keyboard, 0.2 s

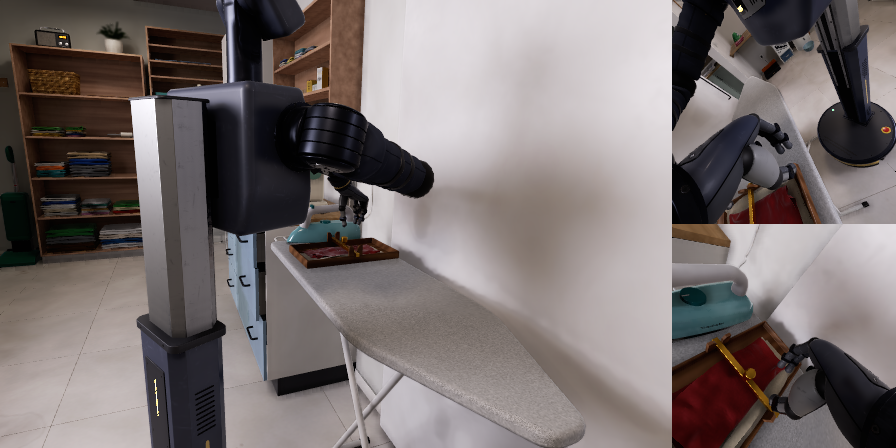R 58 282 1258, 0 100 0, 74 -1 67, 42, tips 15 18 124, 24 75 126, 7 75 125, -10 41 64, -21 39 58. L -143 242 1158, 0 100 0, -40 0 92, 21, tips 15 -29 124, 24 -65 125, 7 -65 125, -10 -41 66, -21 -39 60. Base. Camera 1289, 1 23 97, 100 -3 0

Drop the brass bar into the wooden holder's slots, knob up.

R> d19 r26 s32 L> x1
